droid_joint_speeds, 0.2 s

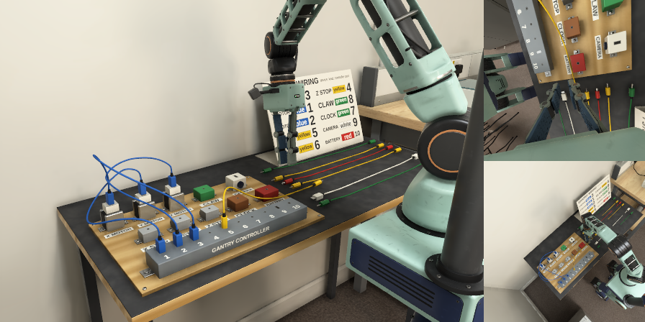R joints -27 30 -37 104 21 67 -113, 446 5 127, -22 7 -97, 97 7 -22, 21. Torso joints 307. Base. Camera -309 676 514, 76 -53 -37, -58 -82 -1

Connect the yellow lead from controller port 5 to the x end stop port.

[0.04, 0.45, -0.20, -0.48, -0.41, 0.13, 0.08, 0.85, -0.003, 0.000, 0.000, 0.00]
